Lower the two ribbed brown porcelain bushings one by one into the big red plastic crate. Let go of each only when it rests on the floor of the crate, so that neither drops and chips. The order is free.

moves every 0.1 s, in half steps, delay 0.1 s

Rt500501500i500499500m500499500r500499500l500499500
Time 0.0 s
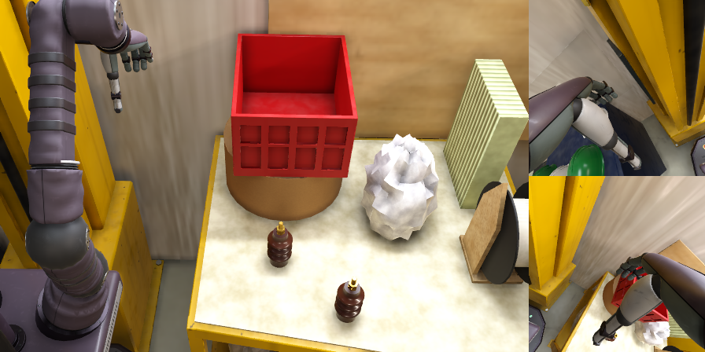C547 R431669470500600500500500600114t515476637i521609641m504609641r487610636l472611618e419678381 L280669484500600500500500400114t515524637i521391641m504391641r487390636l472389618e272678393

R511512500t500505502i500497501r500496500l500497502
R526528500500502500500t500519506i500489502m500494501
R548554501t500502501i500497500m500497500
R565574501502504501500t500497499
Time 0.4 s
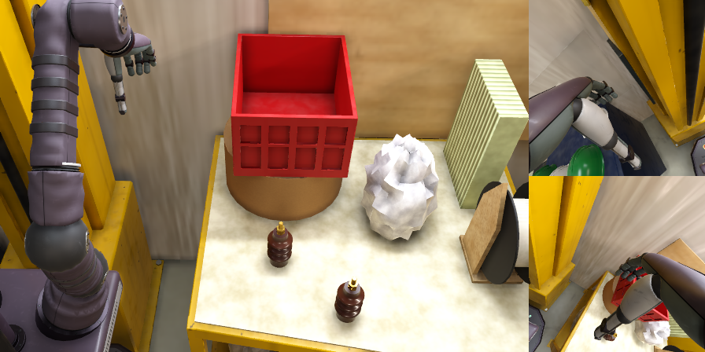C547 R435673469500600500501500600100t515488641i521601642m504605641r488606636l472608620e419679379 L280669484500600500500500400114t515524637i521391641m504391641r487390636l472389618e272679393

R579590503502506501500
R588600502503506499500
R592604504503506499500
R592606504503506499500
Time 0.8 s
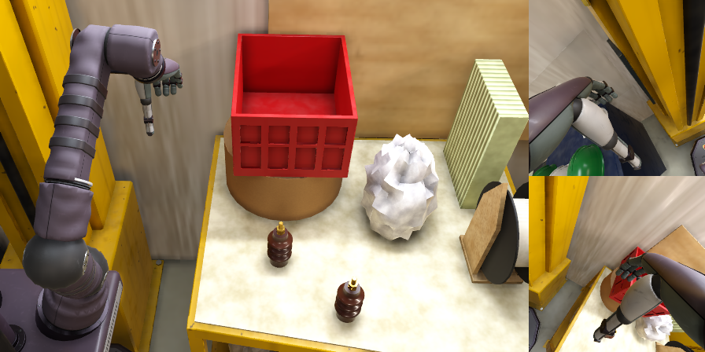C547 R449689470500600501504499600111t515479639i521605641m504606641r487606636l472608620e420683373 L280669484500600500500500400114t515524637i521391641m504391641r487390636l472389618e272679393

R594606505
R594606505500506500500
R594606505500506500500
R594604505501506498500
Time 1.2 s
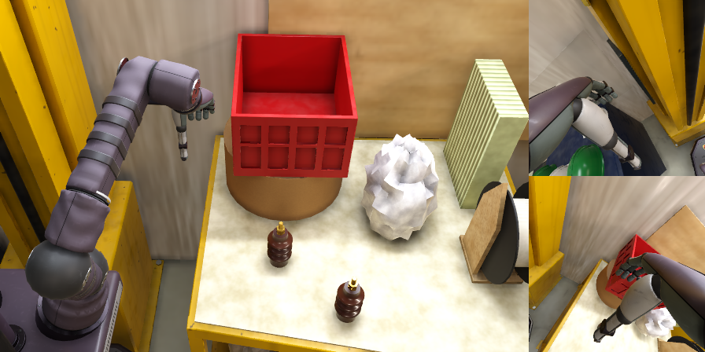C547 R464707471499600502507499600111t515479639i521605641m504606641r487606636l472608620e421684371 L280669484500600500500500400114t515524637i521391641m504391641r487390636l472389618e272679393

R593604507501506498500
R595604507
R594606509500506500500
R594606509
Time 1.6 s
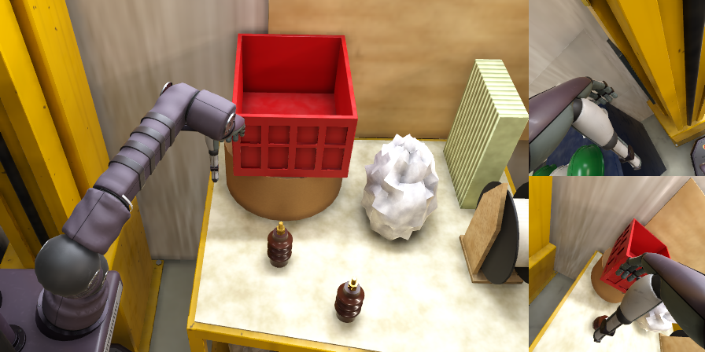C547 R480724472499600502510498599111t515479639i521605641m504606641r487606636l472608620e425684374 L280669484500600500500500400114t515524637i521391641m504391641r487390636l472389618e272679393

R594604509501506498500
R594604509501506498500
R591606510499508497500
R590606512498508499500
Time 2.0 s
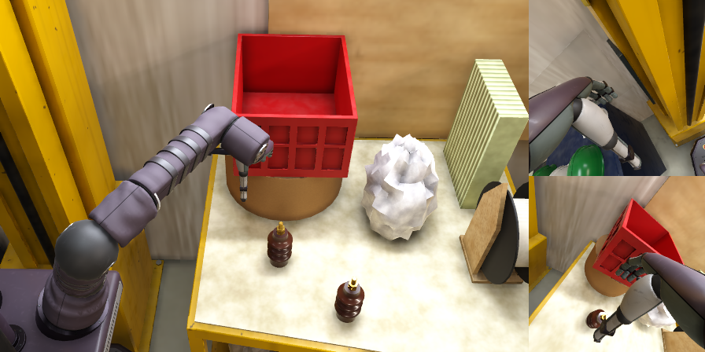C547 R496742474499600502513498599111t515479639i521605641m504606641r487606636l472608620e432682382 L280669484500600500500500400114t515524637i521391641m504391641r487390636l472389618e272679393

R589606511498508499500
R586606512498508499500
R574602510499508497500
R560594508499506497500
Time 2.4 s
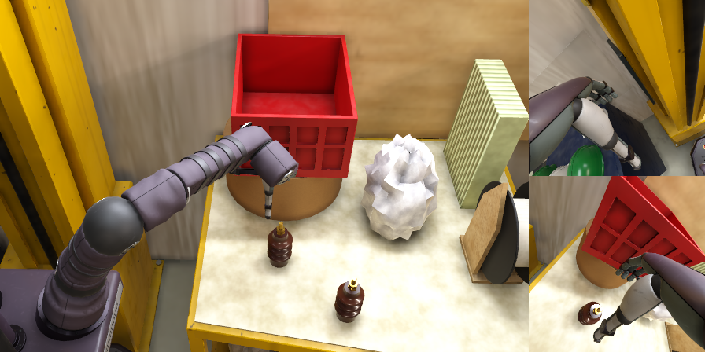C547 R511761475499600500518500598111t515479639i521605641m504606641r487606636l472608620e441682394 L281669484500600500500500400114t515524637i521391641m504391641r487390636l472389618e272679393

R541578506
R522566505
R509544504501502498500
R502524501
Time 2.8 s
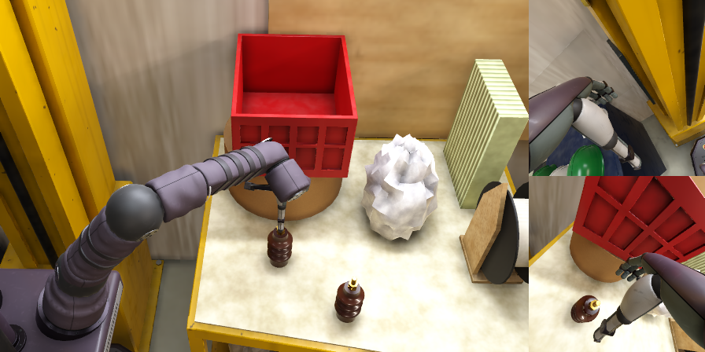C547 R516773476499600500520500598111t515479639i521605641m504606641r487606636l472608620e447683400 L281669484500600500500500400114t515524637i521391641m504391641r487390636l472389618e272679393

hold
hold
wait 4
R497498501
hold
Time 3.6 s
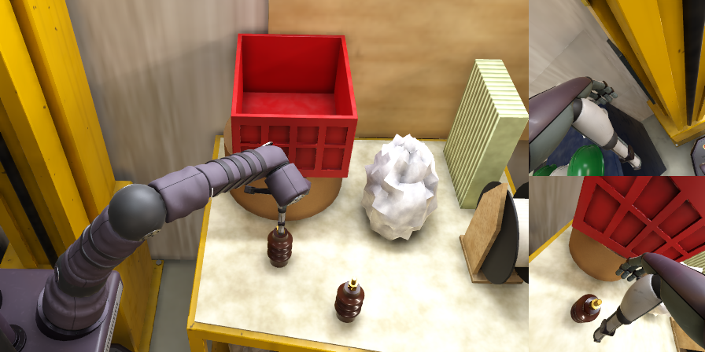C547 R516774476500600500520500598111t515479639i521605641m504606641r487606636l472608620e447683400 L281669484500600500500500400114t515524637i521391641m504391641r487390636l472389618e272679393

hold
R498498499
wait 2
R494516498t500505501i500496500m500495500r500495500l501494501
R489536495l501493501
R485560494t500506501i500496500m500495500r500495500
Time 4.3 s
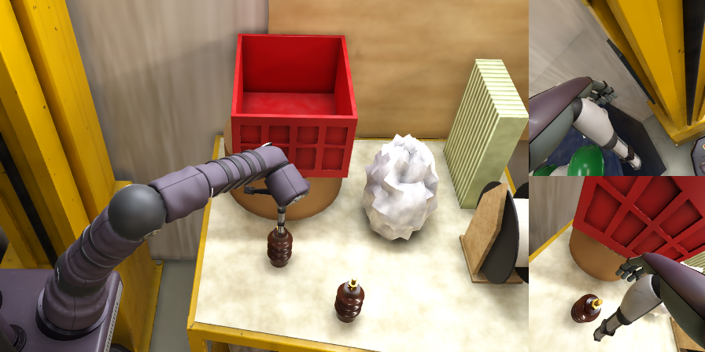C547 R516776476500600500520500598104t515483640i521602641m504602641r488602636l473602621e447684400 L280669484500600500500500400114t515524637i521391641m504391641r487390636l472389618e272679393

R484574496t500504500i500496500m500495500r500495500l500496500
R488582497t500504500i500496500m500495500r500495500l500496500
R492586499t500503500i500496500m500495500r500495500l500496500
R494580498t500503500i500496500m500495500r500495500l500496500
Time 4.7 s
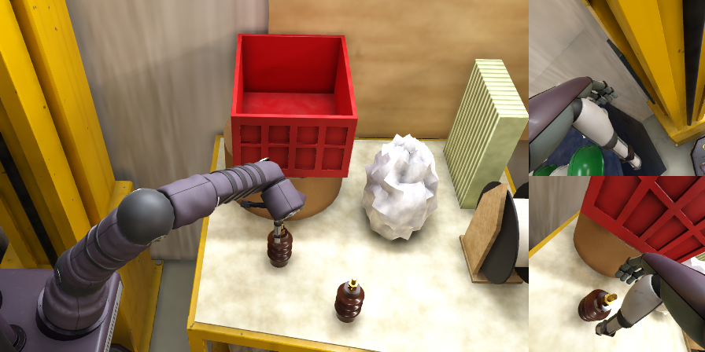C547 R514790475500600500520500598093t515488640i521597641m504596641r488596636l473597621e452687399 L280669484500600500500500400114t515524637i521391641m504391641r487390636l472389618e272679393

R496572498t500503500i500496500m500495500r500495500l500496500
R498560499t500503500i500496500m500495500r500495500l500496500
R498550499t500503500i500495500m500495500r500495500l500496500
R497538501t500503500i500495500m500495500r500495500l500496500
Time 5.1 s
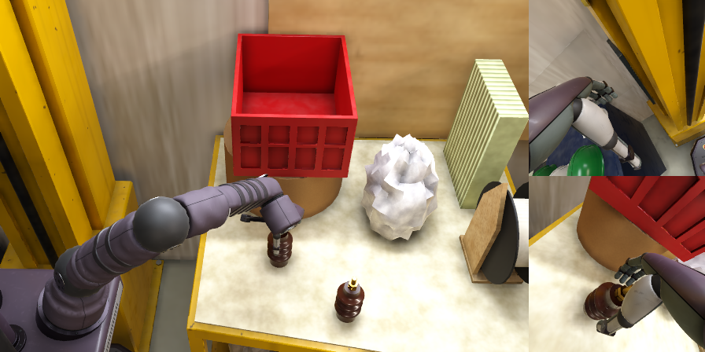C547 R514801475500600500520500598084t515492640i521592641m504590641r488590636l473592621e458691399 L281669484500600500500500400114t515524637i521391641m504391641r487390636l472389618e272679393

R497526501t500503500i500495500m500495500r500495500l500496500
R500514500t500504500i500495500m500495500r500495500l500496500
Ri500495500m500495500r500495500l500496500
Rt500504500i500495500m500495500r500495500l500496500
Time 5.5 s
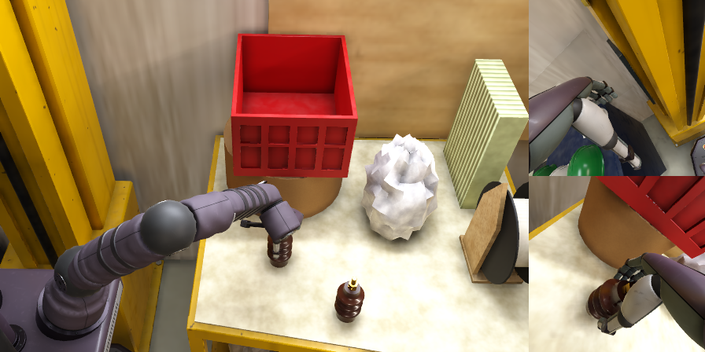C547 R514805475500600500520500598073t515496640i521586641m504584641r488584636l473587621e460693399 L281669484500600500500500400114t515524637i521391641m504391641r487390636l472389618e272679393

Rt500504500i500495500m500495500r500495500l499496500
R497498501t500504500i500495500m500495500r500495500l499496500
Rt500504500i500495500m500495500r500495500l500496500
Rt500499500i500495500m500499500r500495500l500496500
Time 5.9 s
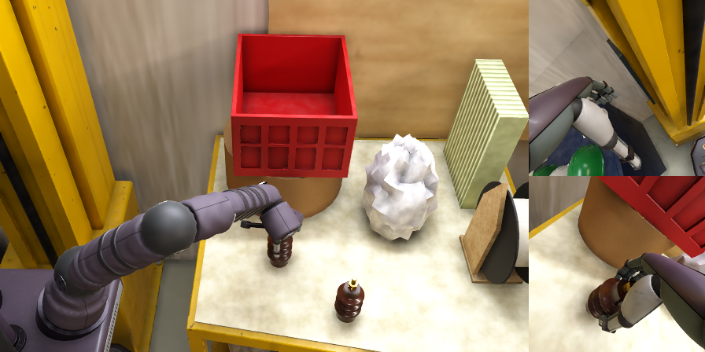C547 R514805475500600500520500598065t515499640i521580641m504579641r488578636l472581621e460693399 L281669484500600500500500400114t515524637i521391641m504391641r487390636l472389618e272679393

Ri500495500r500495500l500496500
Rt500510500i500496499m500497499r500497500l500496500
Rt501528498i500489497m500493498
Rt502543494i499481495m500489497
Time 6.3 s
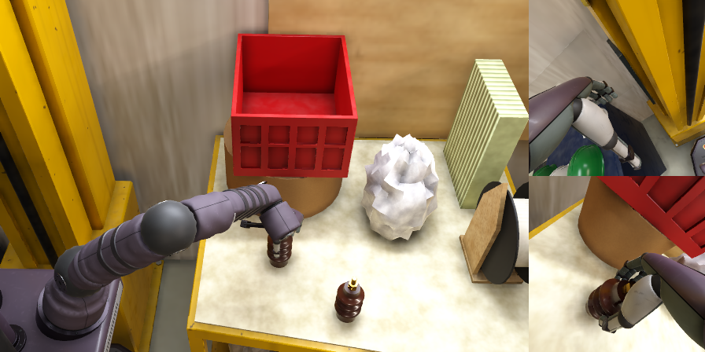C547 R514805475500600500520500598062t515501640i521578641m504578641r488573636l472577621e460693399 L281669484500600500500500400114t515524637i521391641m504391641r487390636l472389618e272679393

Rt502545492i499477494m500487496
R499486502t502545491i499473493m500483496r500498500l500497500
R499464502m501483496
R501432503
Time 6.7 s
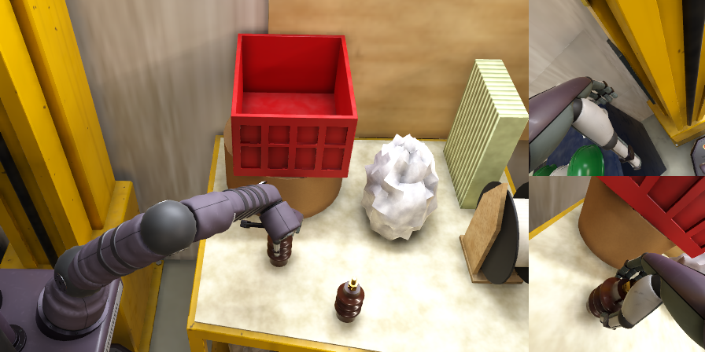C547 R514803475500600500520500598060t515504640i522579641m504579641r488572636l472574621e459692399 L281669484500600500500500400114t515524637i521391641m504391641r487390636l472389618e272679393

R500402504500502500500i498472493m501482495r500494498
R501376509500504500500
R499366513500506500500
R502360516500508500500
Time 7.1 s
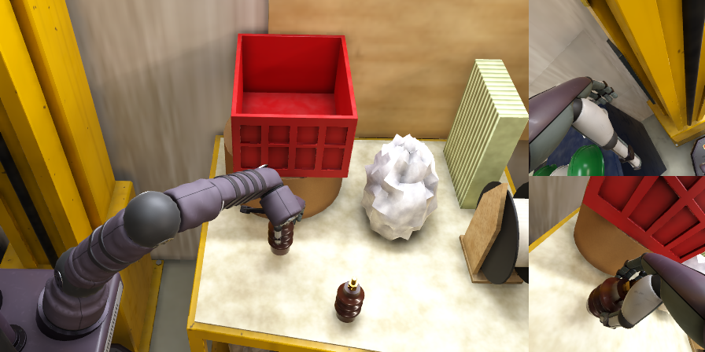C547 R514786476500600500522500598060t515504640i521579641m504579641r487570635l472574621e450685400 L281669484500600500500500400114t515524637i521391641m504391641r487390636l472389618e272679393

R501362518500508500500
R501362518500508500500
R501362518500508500500
R500360520500510500500
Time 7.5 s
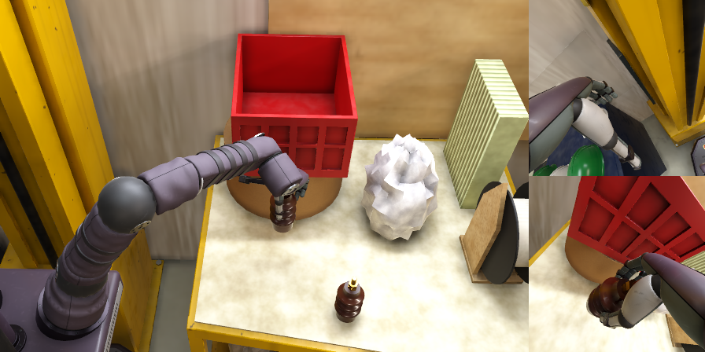C547 R515763479500600500527500596060t516504641i521579641m504579641r487570635l472574621e441680401 L281669484500600500500500400114t515524637i521391641m504391641r487390636l472389618e272679393

R500360520500510500500
R499360519500510500500
R499362519500510500500t502544490r501497500
R499362519500510500500
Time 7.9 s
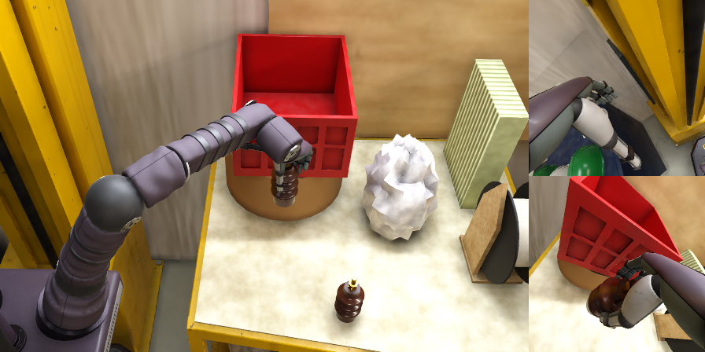C547 R515741482500600500532500595060t516504641i521579641m504579641r487570635l472574621e437678400 L281669484500600500500500400114t515524637i521391641m504391641r487390636l472389618e272679393

R498362521500510500500
R498364525500510500500
R496364531500512500500
R495372537501512498500
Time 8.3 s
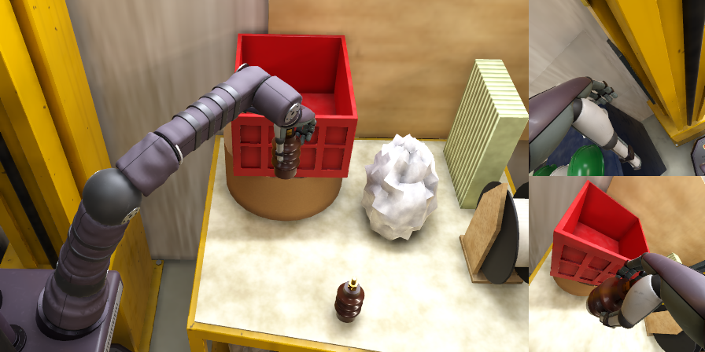C547 R515718486500600500538500592060t516504641i521580641m504579641r487570636l472574621e437677405 L281669484500600500500500400114t515524637i521391641m504391641r487390636l472389618e272679393

R495382543503512499500
R495398543503510499500
R495416543503508499500
R497440533501506498500
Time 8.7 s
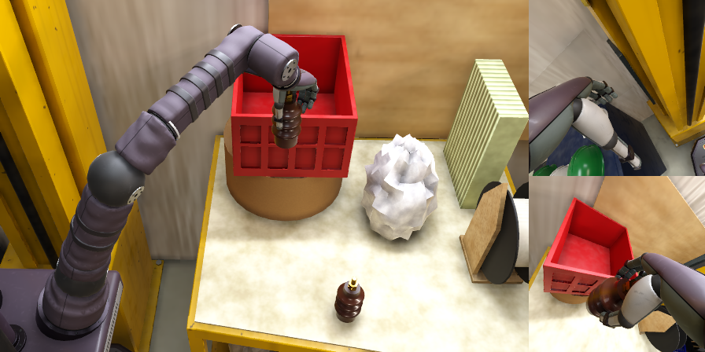C547 R515701494501600501544498590060t516504641i521580641m504579641r487570636l472574621e437676416 L281669484500600500500500400114t515524637i521391641m504391641r487390636l472389618e272679393

R498464521
hold
Rt500543490
hold
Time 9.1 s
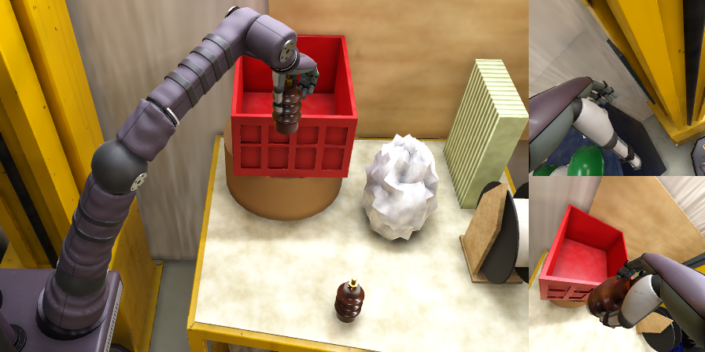C547 R515697497502600501545498589060t516504641i521580641m504579641r487570636l472574621e437676420 L281669484500600500500500400114t515524637i521391641m504391641r487390636l472389618e272679393

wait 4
R497496497
hold
hold
hold
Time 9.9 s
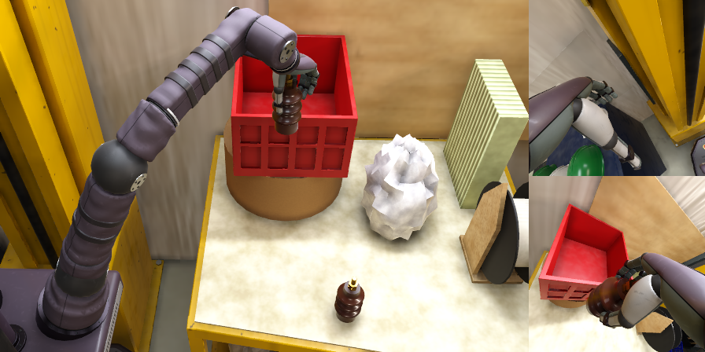C547 R515697496501600501545498589060t516504641i521580641m504579641r487570636l472574621e437676420 L281669484500600500500500400114t515524637i521391641m504391641r487390636l472389618e272679393

R496476514502502501500
R496460535503506499500
R496446566503508499500
R496448592503510497500
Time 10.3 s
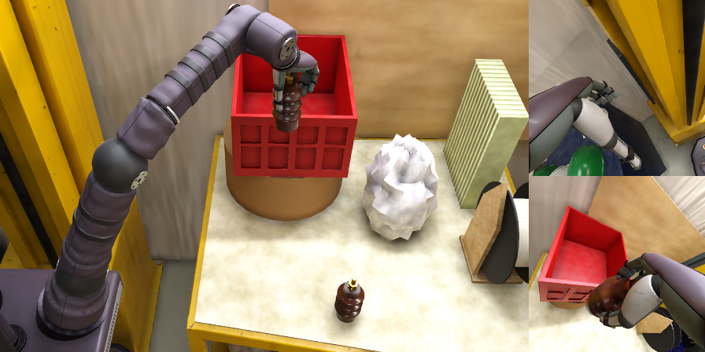C547 R515694500502600502547497588060t516504641i521580641m504579641r487570636l472574621e437677427 L281669484500600500500500400114t515524637i521391641m504391641r487390636l472389618e272679393

R497468614503512497500
R496494627503514497500
R499526626503514499500t499543490r501498500
R502552618503514499500
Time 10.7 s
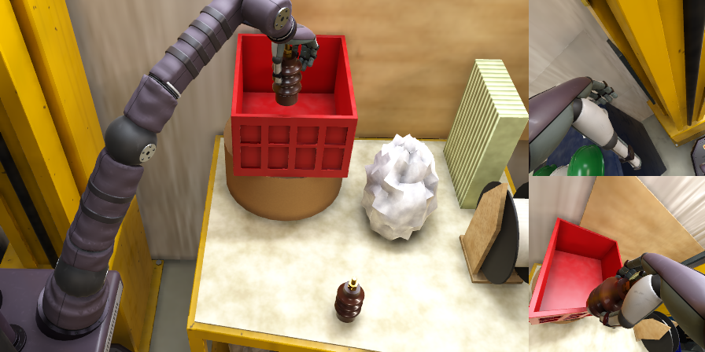C547 R515690519503600504553495585060t516504641i521580641m504579641r487570636l472574621e438684450 L281669484500600500500500400114t515524637i521391641m504391641r487390636l472389618e272679393

R506576604502512501500
R507592592500512500500
R510602580497512501500
R510606574497512501500
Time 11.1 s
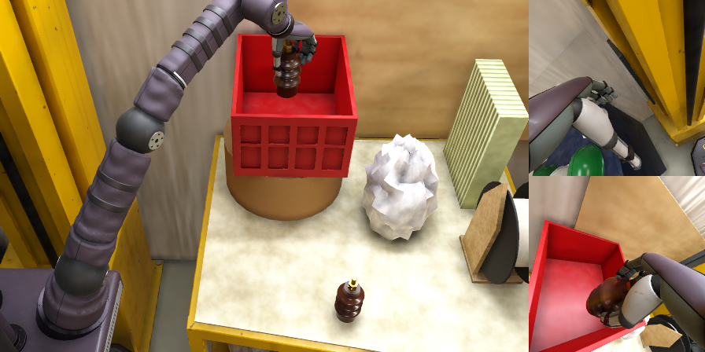C547 R516704537503600503559496581060t514504641i521580641m504579641r488571636l472574621e438689460 L281669484500600500500500400114t515524637i521391641m504391641r487390636l472389618e272679393

R511610572497510503500
R512610570497510503500
R512610570497510501500e502550562
R510608563499510502500e502550557
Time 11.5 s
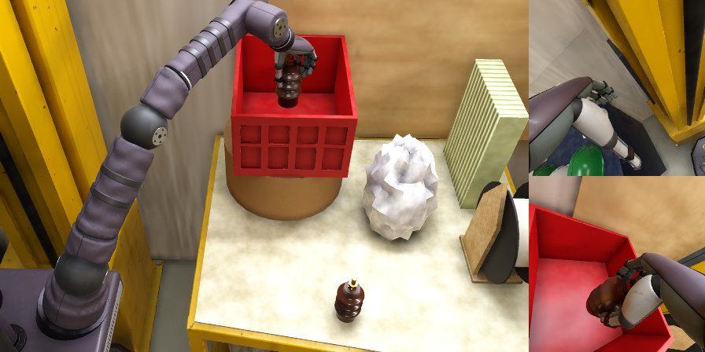C547 R518723550501600501564499577060t514504641i521580641m504579641r488571636l472574621e439696469 L281669484500600500500500400114t515524637i521391641m504391641r487390636l472389618e272679393

R507600551499508502500
R504592536499506502500
R502578520
R499566508
